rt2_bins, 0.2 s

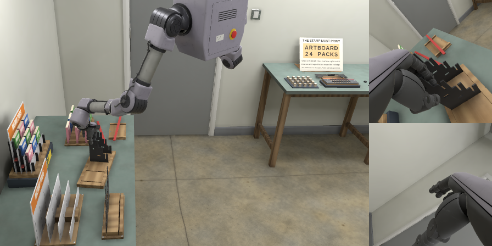R 537 -354 622, 55 -21 -80, 83 24 51, 96, tips 15 -12 123, 26 105 124, 5 106 125, -16 106 122, -40 102 103. L 409 352 151, 3 -4 -100, -63 77 -5, 16, tips 15 -31 124, 22 -62 125, 5 -62 125, -12 -62 122, -31 -61 109. Base. Camera -964 1237 1189, 57 -66 -50, -73 -68 6

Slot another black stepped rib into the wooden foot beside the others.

0 128 128 128 128 128 128 0 128 128 128 128 128 128 128 128 128 128 128 128 128 128 128 128 128 128 128 128 128 212 128 128 128 128 128 128 128 128 128 128 128 128 128 128 128 128 128 128
